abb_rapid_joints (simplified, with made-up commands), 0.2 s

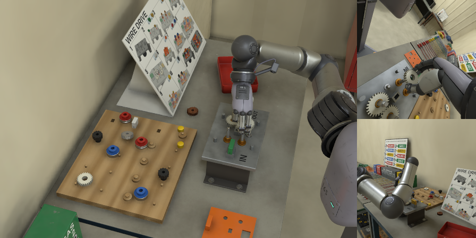R joints 126 119 80 133 -56 -95 -48, 251 -274 158, -2 1 -100, 26 96 1, 32, tips 12 18 104, 20 62 105, 5 61 105, -8 36 47. Torso joints 694. Base. Camera 575 604 1075, -12 -71 -70, -99 16 1
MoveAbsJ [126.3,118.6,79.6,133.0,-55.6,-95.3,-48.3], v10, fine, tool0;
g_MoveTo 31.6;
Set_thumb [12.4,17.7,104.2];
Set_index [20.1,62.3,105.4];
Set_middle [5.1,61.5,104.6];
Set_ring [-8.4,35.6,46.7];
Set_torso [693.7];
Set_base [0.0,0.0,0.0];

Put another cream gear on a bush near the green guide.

MoveAbsJ [125.8,118.5,77.9,131.8,-55.2,-95.1,-50.2], v40, fine, tool0;
g_MoveTo 16.7;
Set_thumb [14.0,31.8,101.1];
Set_index [19.2,54.4,103.4];
Set_middle [5.0,55.7,103.0];
Set_ring [-8.3,35.1,47.0];
Set_base [-0.1,0.1,0.0];
